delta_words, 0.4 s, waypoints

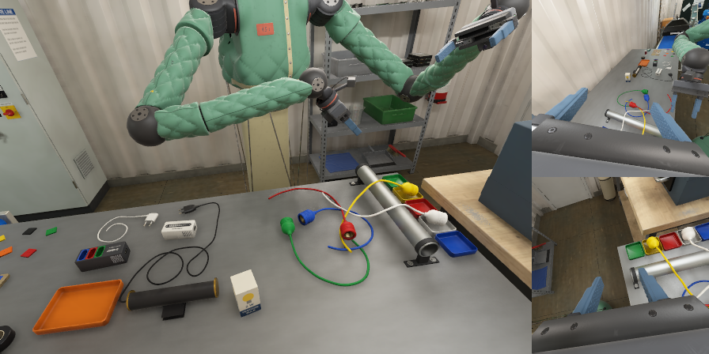R 263 356 819, 66 75 6, 8 1 -100, 62. L 479 123 705, -76 33 -57, -45 38 81, 110. Camera 571, -4 54 84, 100 8 0

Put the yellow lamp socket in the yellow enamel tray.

done
